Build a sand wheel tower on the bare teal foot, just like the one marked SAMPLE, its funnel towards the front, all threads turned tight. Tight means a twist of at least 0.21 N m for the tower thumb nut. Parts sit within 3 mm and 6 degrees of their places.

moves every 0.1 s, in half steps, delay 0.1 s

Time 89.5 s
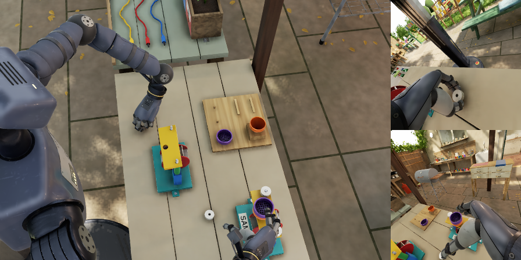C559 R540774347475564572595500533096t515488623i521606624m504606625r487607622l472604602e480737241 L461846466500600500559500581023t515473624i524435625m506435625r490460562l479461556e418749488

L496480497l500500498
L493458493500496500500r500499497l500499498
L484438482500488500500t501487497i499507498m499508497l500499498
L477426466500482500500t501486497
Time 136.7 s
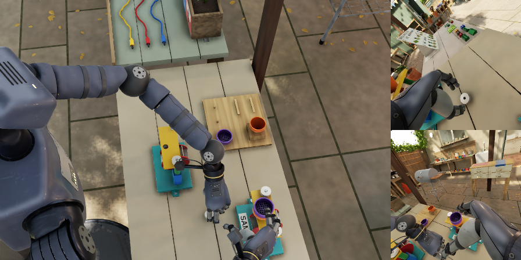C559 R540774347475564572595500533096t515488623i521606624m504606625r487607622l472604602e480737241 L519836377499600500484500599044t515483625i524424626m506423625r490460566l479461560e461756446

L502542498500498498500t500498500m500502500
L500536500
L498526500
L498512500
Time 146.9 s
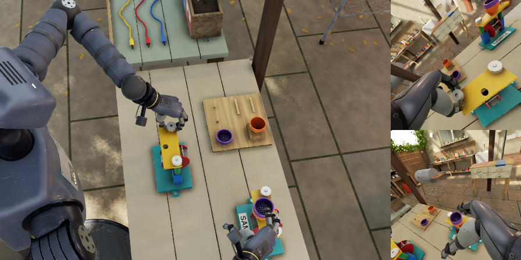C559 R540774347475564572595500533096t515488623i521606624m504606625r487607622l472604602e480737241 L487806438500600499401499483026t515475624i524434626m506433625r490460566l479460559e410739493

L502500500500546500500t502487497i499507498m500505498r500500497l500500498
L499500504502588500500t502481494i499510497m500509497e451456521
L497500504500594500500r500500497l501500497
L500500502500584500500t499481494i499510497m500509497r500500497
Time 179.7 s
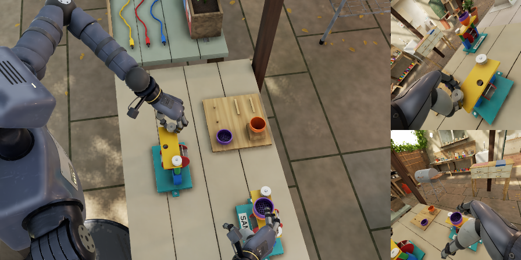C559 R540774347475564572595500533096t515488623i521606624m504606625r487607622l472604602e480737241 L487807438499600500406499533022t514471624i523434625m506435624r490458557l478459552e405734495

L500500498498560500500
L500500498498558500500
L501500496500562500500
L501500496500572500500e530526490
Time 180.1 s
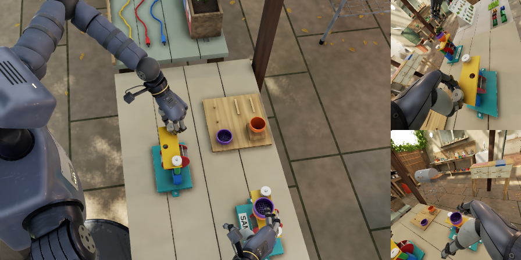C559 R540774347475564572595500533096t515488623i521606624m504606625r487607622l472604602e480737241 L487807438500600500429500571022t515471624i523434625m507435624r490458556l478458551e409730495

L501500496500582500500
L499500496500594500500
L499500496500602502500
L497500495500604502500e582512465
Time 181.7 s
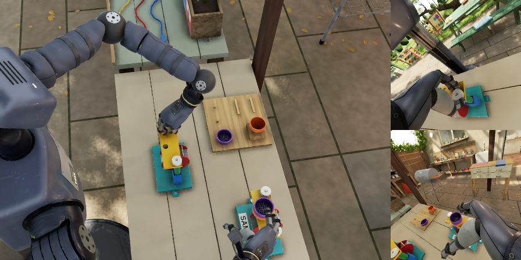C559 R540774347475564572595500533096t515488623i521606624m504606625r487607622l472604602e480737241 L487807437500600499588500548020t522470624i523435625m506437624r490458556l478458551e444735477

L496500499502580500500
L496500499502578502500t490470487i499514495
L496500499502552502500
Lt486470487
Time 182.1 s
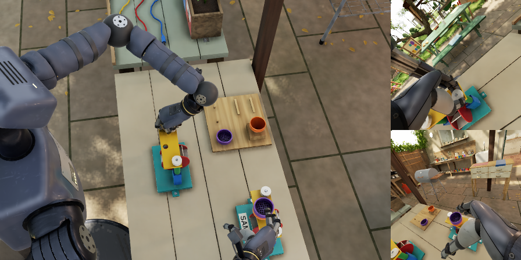C559 R540774347475564572595500533096t515488623i521606624m504606625r487607622l472604602e480737241 L487807438500600499600500499019t523470624i523435625m505437624r490458556l478458551e450733472

hold
Lt485470486
L496500499502506500500
L496500499502526500500e509486493
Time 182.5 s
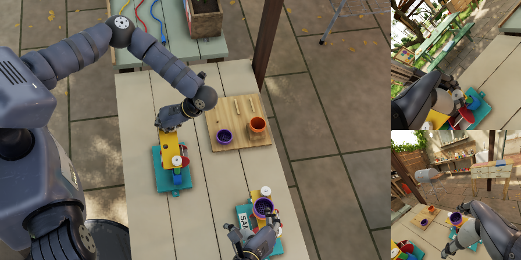C559 R540774347475564572595500533096t515488623i521606624m504606625r487607622l472604602e480737241 L487807438500600499600500491019t523470624i524435625m505437624r490458556l478458551e451733472

L496498499502548500500
L496498499502558500500
L496500497500556500500t484471487i498511497m501513495
L495498493500536502500
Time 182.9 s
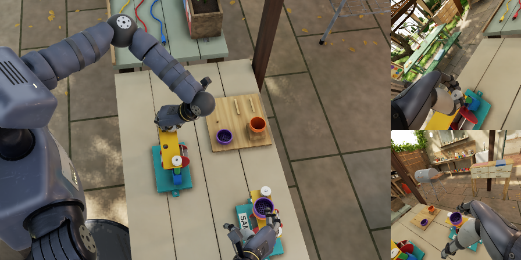C559 R540774347475564572595500533096t515488623i521606624m504606625r487607622l472604602e480737241 L487807439501600500594499465016t522468623i524439624m505435625r490458556l478458551e452730470

Li499505498m500514494
hold
L492498489500504500500
hold
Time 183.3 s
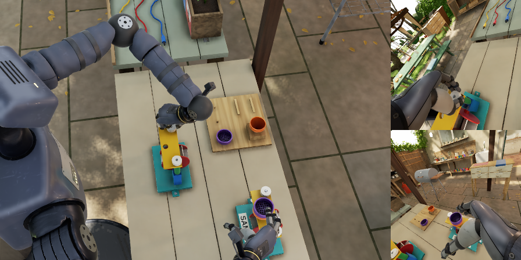C559 R541775347475564572595500533096t515488623i521606624m504606625r487607622l472604602e480737241 L488807439500600499588500452014t522466623i523440624m506434625r490458556l478458551e453730470

Lt491480492i499505498m500511495
Lt495493498i500502500m500504499
Lt500501500i500499500m500499500
Lt499502500i500498500m500498500
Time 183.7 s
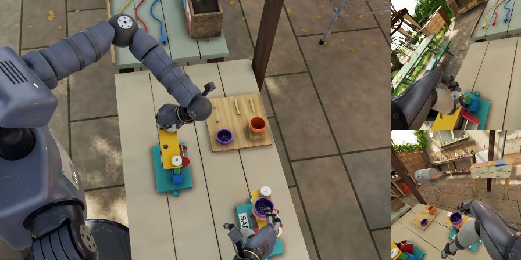C559 R541774347475564572595500533096t515488623i521606624m504606625r487607622l472604602e480737241 L488807439500600499587500451016t524467623i524439624m506434625r490458556l478458551e453730470

Lt497503500i500497500m500497500
Lt496503500i500496500m500496500
Lt491509501i500492501m500496500r500501502l501502504
Lt489510501r500502506l500501503
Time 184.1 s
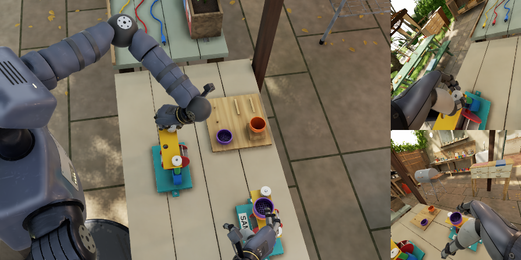C559 R540774347475564572595500533096t515488623i521606624m504606625r487607622l472604602e479737241 L487807438500600499587499450024t526471623i524435624m506430625r490458556l478458551e453730470

Lt488508500r500500505l501502506
Lt496503500r500500503l500501503
L500500502500492500500t500499500r500500502l500500503
L500500500500458500500r500500502l500500502
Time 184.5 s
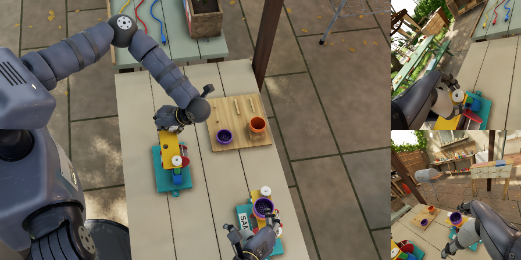C559 R540774347475564572595500533096t515488623i521606624m504606625r487607622l472604602e479737241 L487807438500600499587500451036t514480624i524429625m506428625r490459562l478460556e453730469

L500500500500420500500i500499500r500500502e486516512
L498500500500402500500r500500502
L500500500500400500500l501500501e472514526
L500502500500400500500r500500501
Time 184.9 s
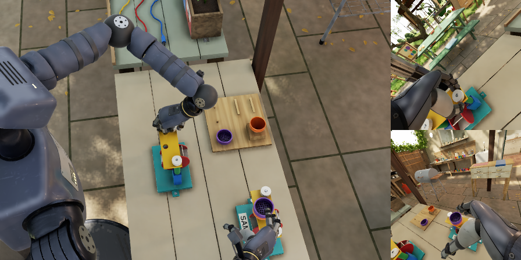C559 R540774347475564572595500533096t515488623i521606624m504606625r487607622l472604602e480737241 L487807437500600499600500507035t515478624i524428625m506428625r490459564l478460558e450733472

L500500500500398500500r500501501
L498500500500398500500i500500501l500501501e439508546
L498498500498400500500r500501501
L500500500498400500500e427500546
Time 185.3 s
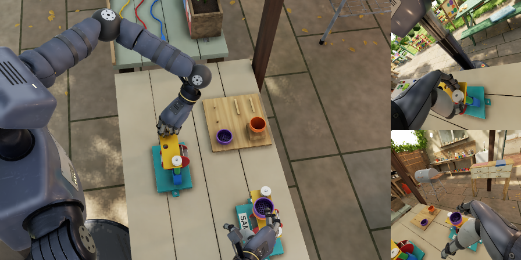C559 R540774347475564572595500533096t515488623i521606624m504606625r487607622l472604602e480737241 L487807437500600500567500574035t515478624i524428625m506428625r490460566l479461559e440735480

L500500500500400500500t500497501i500505500m500503501
L500500500500400500500t500491501i500506500m500509501
L500500500498400500500t500496500i500506499m500505500e420486535
L500500500500402500500t500500499i500505500m500506500
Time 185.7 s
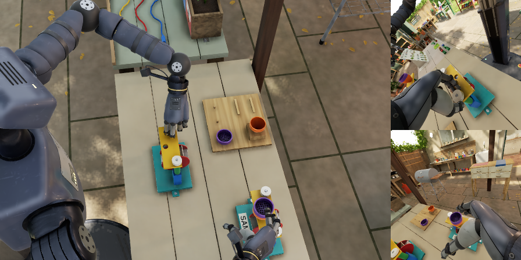C559 R540774347475564572594500533096t515488623i521606624m504606625r487607622l472604602e480737241 L487807437500600500499500600027t514475625i524433626m506434626r490460566l478461560e424735489

L498500498500412500500t502491498i499504499m500502499r500500499l501499499
L498500498500446498500t503480495i498508498m500507497r500500497l501499498
Lt503473491i498510496m499511494l501500497
Lt504475492r500500497l501500497
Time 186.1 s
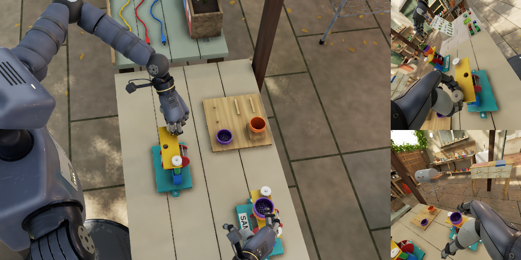C559 R540774347475564572595500533096t515488623i521606624m504606625r487607622l472604602e480737241 L487807437500600500450500586023t513473624i524436625m506434626r490460564l479461558e412732494

Lt505473490i498511496m499513494r500500497
L502498500500500500500t505470489i498513496m500515494r500500497l501500498
L502498498500506500500t506468487i498514495m500516493r500500497l500500498
L502500498500534500500l500500498
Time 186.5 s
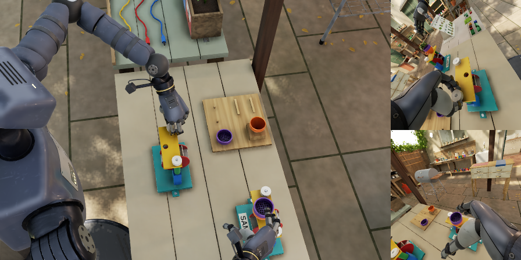C559 R540774347475564572594500533096t515488623i521606624m504606625r487607622l472604602e480737241 L487807438500600500450500587021t513472624i524436625m506435625r490460561l479461555e411731494

L502500498500564500500r500499497l500500498
L500500498500582500500t503472490i497513496m500514494l500499498e557514480
L498500498500586500500t499470488i497514495r500499498l500499498
L498500498500586500500t496469488i498516495m500513494
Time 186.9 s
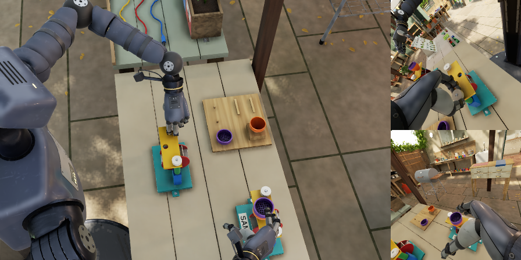C559 R540774347475564572595500533096t515488623i521606624m504606625r487607622l472604602e480737241 L487807438500600500495500600020t522471624i523435625m506437624r490460558l479460553e419734491

L496500497500582500500t492470487i498517494r500499499l500499499e569504467
L496500499500582500500t488470488
L496500501500576502500t484471488m500509496r500499499l500499499
L496500501500548502500t481472488r499499499
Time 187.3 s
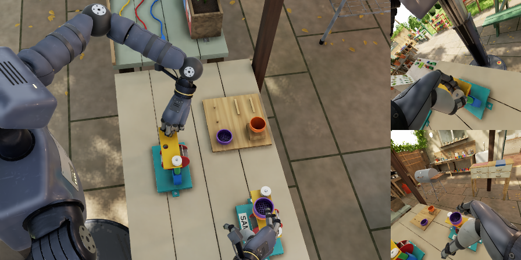C559 R540774347475564572595500533096t515488623i521606624m504606625r487607622l472604602e479737241 L487807437500600499552500585015t530468623i523436625m505440623r490459557l478459551e432736485

L496498501502520500500t478473488i499517494r499498499
Lt490471488i498518494m502512495
hold
Lt496478492i498513496m501509496
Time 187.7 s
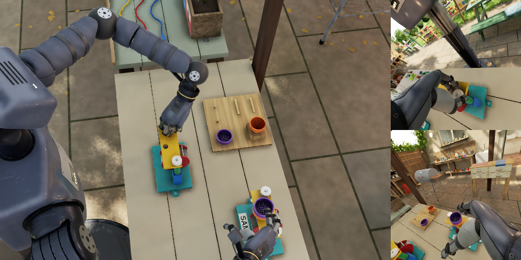C559 R540774347475564572595500533096t515488623i521606624m504606625r487607622l472604602e480737241 L487807437500600500563500578014t531467623i523436625m504440624r490457556l478458551e437736482

Lt496493498i500505499m500503499
Lt498503500i500499500m499498500
Lt498504500i500498499m500497500
L498500502500500500500t498504500i500497499m500495500
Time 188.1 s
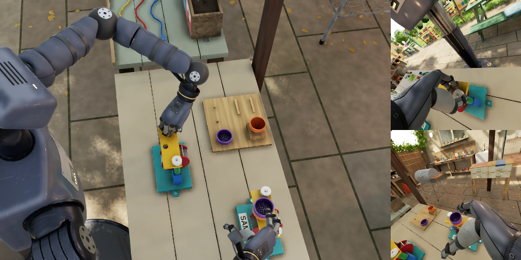C559 R540774347475564572595500533096t515488623i521606624m504606625r487607622l472604602e479737241 L487807437500600500564500577016t532468623i524435625m503439624r490457556l478458551e437736482

Lt498504500i500496500m500496500
Lt492510502i500494501m501491501r500501502l500501504
Lt488508502m502493501r500502506l500501503
L500500500t488505501r500501504l501502506
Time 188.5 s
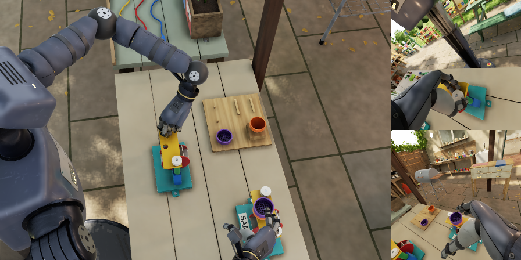C559 R540774347475564572595500533096t515488623i521606624m504606625r487607622l472604602e480737241 L487807437500600499564500577030t527475624i524430625m504431624r490458557l478459553e437736482

Lt492501500m502499501r500501506l501500503
L498496500t496504500i500496500m501496501r500501505l500499503
L500482500t498504500i500496500r500502503l500500502
L500464500t498503500r500500502e497478506
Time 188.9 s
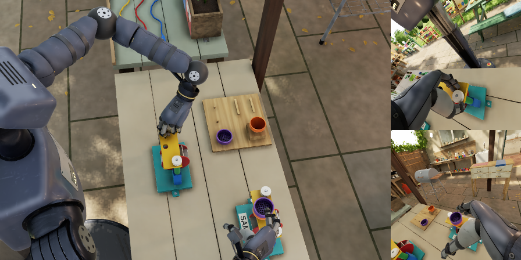C559 R540774347475564572595500533096t515488623i521606624m504606625r487607622l472604602e480737241 L487806437500600500564500577038t517480624i524427626m506427626r490459564l478459557e437736482

L500446500r500500501e497468508
L500438500l501500501e495468507
L500458500r500500501
L500484502l501500501
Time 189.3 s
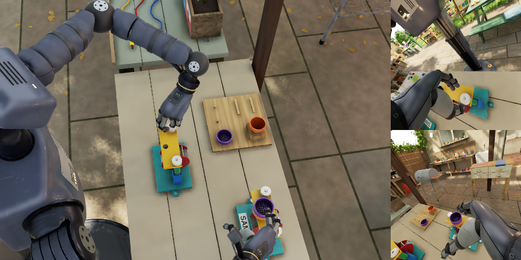C559 R540774347475564572595500533096t515488623i521606624m504606625r487607622l472604602e480737241 L487795437500600500564500577042t515482624i524425626m506425626r490460566l478460559e436730484

Ll500501501
hold
L500500500500494500500t500504500i500496500m500496500
L498500500500456500500t500512500i500488500m500487500
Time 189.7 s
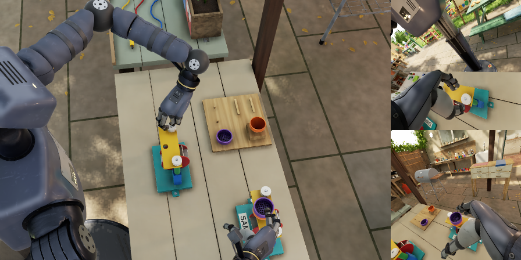C559 R540774347475564572595500533096t515488623i521606624m504606625r487607622l472604602e480737241 L487794437500600500563500577042t515482624i524425626m506425626r490460566l478461560e436729484

L498500500500416500500t500515500i500485500m500485500e436498535
L498500502500398500500t500512500
L498500502500394500500
L500500500498396500500e417484531
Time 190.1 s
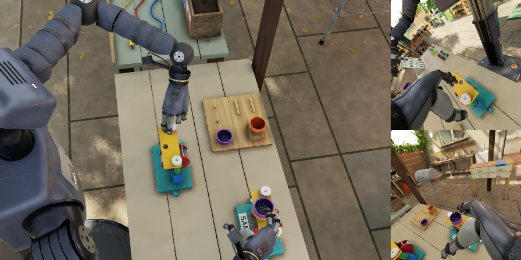C559 R540774347475564572594500533096t515488623i521606624m504606625r487607622l472604602e480737241 L487794438500600500508500600072t515496624i524410626m506410626r490460566l478461560e425729490

L500500498498398500500
L500498498500408498500
L500498498500420498500
L500498498498430500500
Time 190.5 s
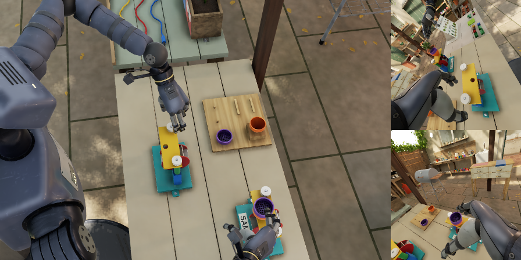C559 R540774347475564572595500533096t515488623i521606624m504606625r487607622l472604602e480737241 L487794438500600501441500581074t515498624i524409626m506409626r490460566l478461560e409725495

L498500500498436500500
L498500500500438500500
L500500500500438500500
L500500500500432500500
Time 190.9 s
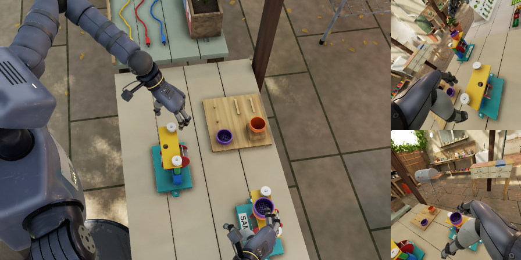C559 R540774347475564572595500533096t515488623i521606624m504606625r487607622l472604602e480737241 L486794437500600500411500545074t515498624i524409626m506409626r490460566l478461560e404724496

L502500500500424500500
L502500500500414500500e542524490
L504498501498410500500
L510488503494428497500
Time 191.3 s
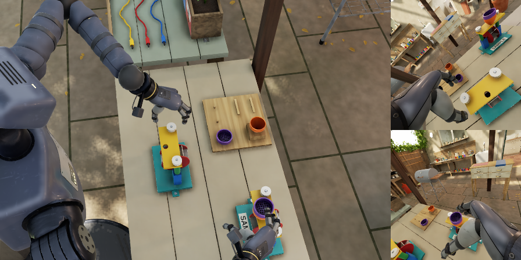C559 R540774347475564572595500533096t515488623i521606624m504606625r487607622l472604602e480737241 L486794437500600499401500488074t515498624i524409626m506409626r490460566l478461560e408729495

L515482508488452496500
L524486514485466494500
L534496517485470494500
L548504521485470492500e519508493
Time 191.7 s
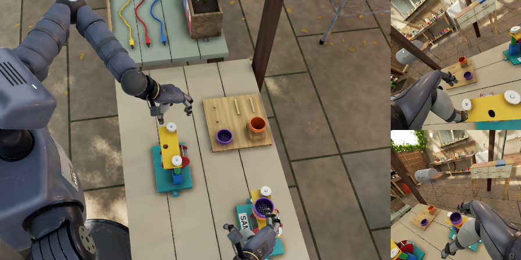C559 R540774347475564572595500533096t515488623i521606624m504606625r487607622l472604602e480737241 L491791439505599491412500453074t515498624i524409626m506409626r490460566l478461560e414732493

L559512523485468492500e528508490
L569518524487468490500
L573524527488470488500
L577530529488470488500
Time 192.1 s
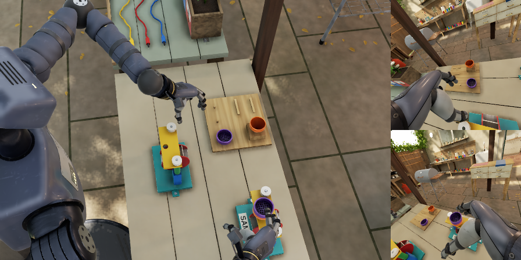C559 R540774347475564572595500533096t515488623i521606624m504606625r487607622l472604602e480737241 L505794444515597482425500434074t515498624i524409626m506409626r490460566l478461560e419734491

L578536531488468486500
L583540530490468486500e544534472
L585542528492468487500e551528467
L583542526492470485500
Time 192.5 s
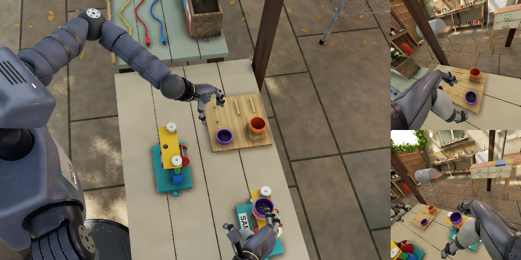C559 R540774347475564572595500533096t515488623i521606624m504606625r487607622l472604602e480737241 L523802450528594479442499418074t515498624i524409626m506409626r490460566l478461560e428741486

L579544525492470483500
L576546523492468483500
L570546520494468483500
L563544515496468483500e546534444
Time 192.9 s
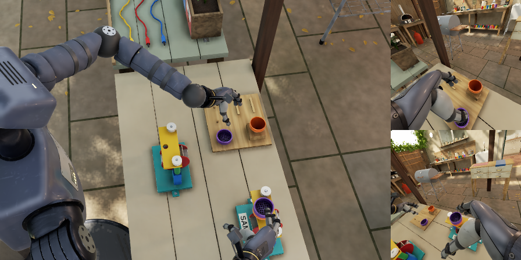C559 R540774347475564572595500533096t515488623i521606624m504606625r487607622l472604602e480737241 L540812456543588482462499407074t515498624i524409626m506409626r490460566l478461560e438750477

L555540512496468483500
L546536506496468483500
L534534503498470484500
L518518501500482488500
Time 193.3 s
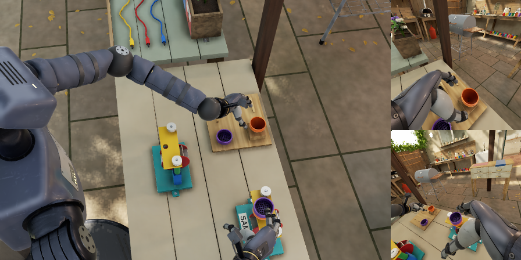C559 R540774347475564572595500533096t515488623i521606624m504606625r487607622l472604602e480737241 L552820458557582491485499401074t515498624i524409626m506409626r490460566l478461560e447757465

hold
L500498502
hold
L502504500
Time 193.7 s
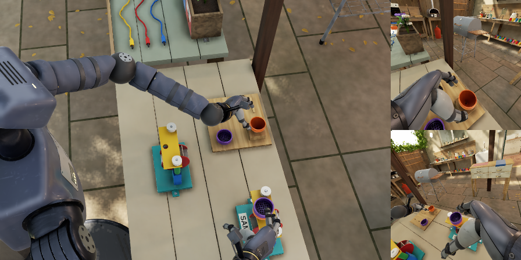C559 R540774347475564572595500533096t515488623i521606624m504606625r487607622l472604602e480737241 L554822459560580494490500400074t515498624i524409626m506409626r490460566l478461560e449760460

L512516498
L525530497t500496500i500504500m500503500
L529536498t500495500i500502500m500502499r500500499
L527534498t500497500i500502500m500503500r501500500
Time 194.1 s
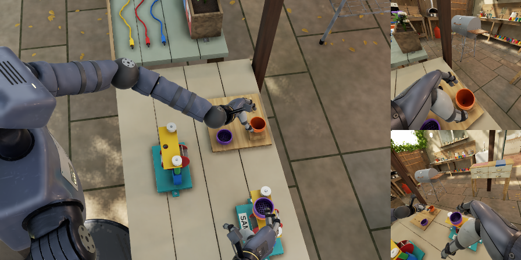C559 R540774347475564572595500533096t515488623i521606624m504606625r487607622l472604602e480737241 L557826458560580494490499400070t515496624i524411626m506411626r490460566l478461560e452761456

L520526499t500495500i500502500m500503500r500500499
L514520498t500499500i500501500m500501500r500500501
Lr499500500
L502502500t500502500
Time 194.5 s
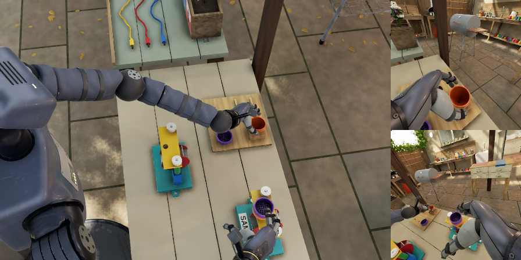C559 R540774347475564572595500533096t515488623i521606624m504606625r487607622l472604602e480737241 L561832458560580493490499401064t515492624i524413626m506413625r490460566l478461560e456763447

L500500502
Lt500496500i500504500m500504500
Lt500495500m500505500r501500500
Lt500495500i500504500m500505500
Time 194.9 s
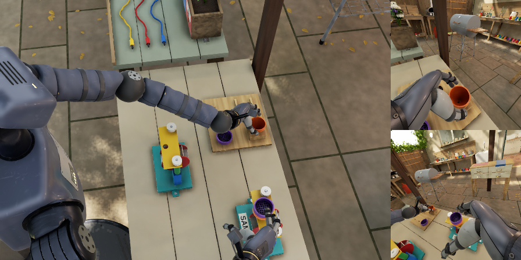C559 R540774347475564572595500533096t515488623i521606624m504606625r487607622l472604602e480737241 L561832458560580494490500400062t515492624i524415626m506415625r490460566l478461560e456763446

Lt500495500i500505500m500505500
Lt500496500i500505500m500505500
Lt500496500i500505500m500505500
Lt500497500i500501500m500501500
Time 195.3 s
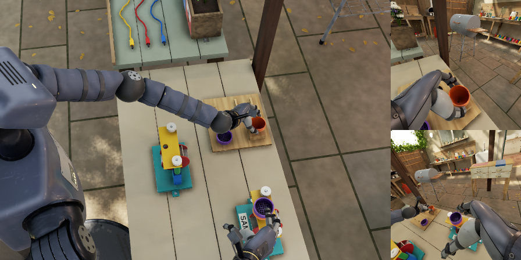C559 R540774347475564572595500533096t515488623i521606624m504606625r487607622l472604602e480737241 L561832458560580494490500400053t515488624i524419626m506420625r490460566l478461560e456763446

Lt501490499i499503499m500503499r500500498l501500498
Lt501483498i499506499m500506498r500500497
Lt501482497i499508499m500508498l501500497
Lt501482497i500510499m500509498r500500497
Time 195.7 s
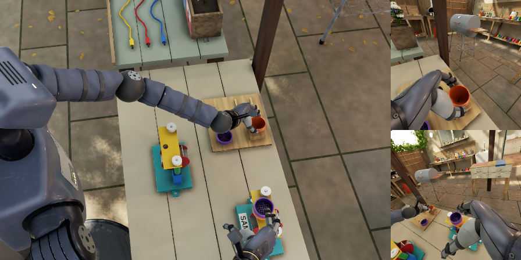C559 R540774347475564572595500533096t515488623i521606624m504606625r487607622l472604602e480737241 L561832458560580494490500400051t515486624i523420625m506421625r491460564l479461557e456763446

Lr500500497l501500497
Li499510499
Lr499500497l500500498
Ll500500498
L500496500r500499497l500500498
